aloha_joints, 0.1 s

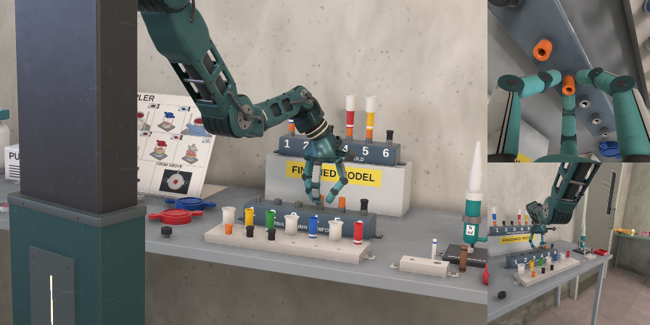R joints -1 34 64 -29 -70 -131, 615 -38 80, 0 0 -100, -72 70 0, 24, tips 0 -20 151, 17 10 151, -19 11 151. Torso joints 787. Base. Camera -1019 -1038 551, 78 59 -20, 61 -79 3
[-0.024, 0.594, 1.118, -0.510, -1.228, -2.290, 0.16, 0.000, -0.020, 0.151, 0.017, 0.010, 0.151, -0.019, 0.011, 0.151, 0.787, 0.000, 0.000, 0.000]

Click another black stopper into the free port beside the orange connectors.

[-0.025, 0.596, 1.128, -0.509, -1.237, -2.295, 0.24, 0.000, -0.025, 0.153, 0.022, 0.013, 0.152, -0.023, 0.014, 0.152, 0.787, 0.000, 0.000, 0.000]
